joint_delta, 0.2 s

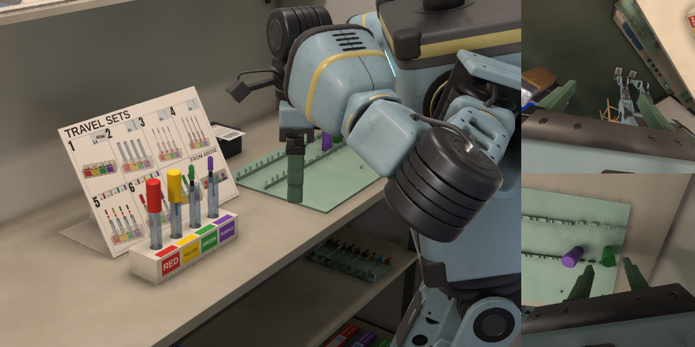R joints 99 101 -117 60 106 -66 -32, 157 -801 103, 0 1 -100, -23 -97 -1, 52. L joints 118 76 -76 134 -66 108 -117, 280 324 381, 0 0 -100, 0 -100 0, 110. Torso joints 502. Base. Camera 280 1299 807, 5 -92 -40, -100 -5 1

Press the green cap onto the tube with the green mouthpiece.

R500499501500500499500500 B500500500
